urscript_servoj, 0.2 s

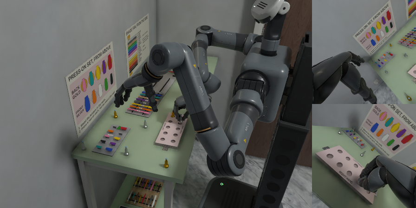R joints 92 24 -83 117 -132 85 -80, 354 134 51, 6 2 -100, 95 29 7, 1, tips 17 37 123, 24 57 125, 6 51 124, -14 42 57. L joints -5 70 56 126 85 -108 18, 381 472 315, 0 0 -100, -100 0 0, 96, tips 17 13 122, 29 -106 123, 6 -107 125, -18 -107 121. Torso joints 580. Base. Camera -5 1107 790, 38 -75 -54, -89 -45 0
servoj([1.6089, 0.4200, -1.4423, 2.0481, -2.2978, 1.4781, -1.3972]) # right
rq_move(253) # right
set_thumb([0.017, 0.037, 0.123]) # right
set_index([0.024, 0.057, 0.125]) # right
set_middle([0.006, 0.051, 0.124]) # right
set_ring([-0.014, 0.042, 0.057]) # right
servoj([-0.0954, 1.2143, 0.9795, 2.1933, 1.4915, -1.8851, 0.3180]) # left
rq_move(0) # left
set_thumb([0.017, 0.013, 0.122]) # left
set_index([0.029, -0.106, 0.123]) # left
set_middle([0.006, -0.107, 0.125]) # left
set_ring([-0.018, -0.107, 0.121]) # left
set_torso([0.580])
set_base([0.000, 0.000, 0.0000])

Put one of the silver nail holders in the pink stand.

servoj([1.6014, 0.4198, -1.4552, 2.0418, -2.3104, 1.4664, -1.3960]) # right
rq_move(255) # right
set_thumb([0.018, 0.046, 0.120]) # right
set_index([0.023, 0.049, 0.122]) # right
set_middle([0.006, 0.050, 0.124]) # right
set_ring([-0.013, 0.042, 0.057]) # right
set_base([0.000, 0.000, -0.0003])
